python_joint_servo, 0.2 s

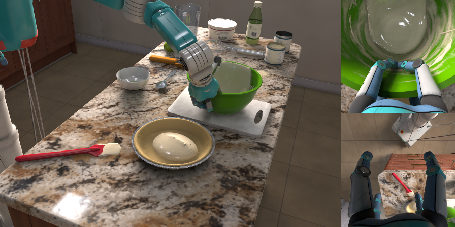R joints 90 16 -64 95 90 -99 6, 352 44 231, 0 0 -100, 0 100 0, 126, tips 0 -73 123, 72 0 123, 0 72 123, -72 0 123. L joints 53 60 -55 47 -121 92 75, 462 643 61, -27 38 -88, 24 92 32, 2, tips 0 8 118, 8 0 121, 0 -8 122, -9 0 122. Torso joints 577. Camera 1230 194 598, -77 33 -54, 38 93 3
right.servo_j([1.569, 0.281, -1.116, 1.661, 1.576, -1.726, 0.107])
right.gripper.move(0.126)
right.move_thumb(0.000, -0.073, 0.123)
right.move_index(0.072, 0.000, 0.123)
right.move_middle(0.000, 0.072, 0.123)
right.move_ring(-0.072, 0.000, 0.123)
left.servo_j([0.917, 1.047, -0.965, 0.814, -2.107, 1.614, 1.311])
left.gripper.move(0.002)
left.move_thumb(0.000, 0.008, 0.118)
left.move_index(0.008, 0.000, 0.121)
left.move_middle(0.000, -0.008, 0.122)
left.move_ring(-0.009, 0.000, 0.122)
torso.move(0.577)

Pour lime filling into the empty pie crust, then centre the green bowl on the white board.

right.servo_j([1.569, 0.282, -1.116, 1.662, 1.576, -1.726, 0.107])
left.servo_j([0.919, 1.046, -0.967, 0.815, -2.111, 1.617, 1.314])
left.gripper.move(0.000)
left.move_thumb(0.000, -0.002, 0.112)
left.move_index(-0.021, 0.000, 0.097)
left.move_middle(0.000, 0.025, 0.095)
left.move_ring(0.022, 0.000, 0.096)
